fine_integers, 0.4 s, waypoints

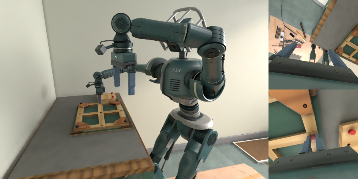R 392 -510 52, 0 0 -100, -26 -97 0, 16. L 511 234 366, 0 0 -100, 0 -100 0, 110. Base. Camera 752 777 529, -44 -85 -28, -88 47 -1
39184,-50978,5195,31133,-4097,44,1636,51126,23423,36638,-31415,-10,-25,11000,0,0,0

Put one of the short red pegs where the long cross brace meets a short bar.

39184,-50978,5195,31164,-4101,-51,3235,51129,23424,36633,-31415,-11,-23,11000,1,-7,1
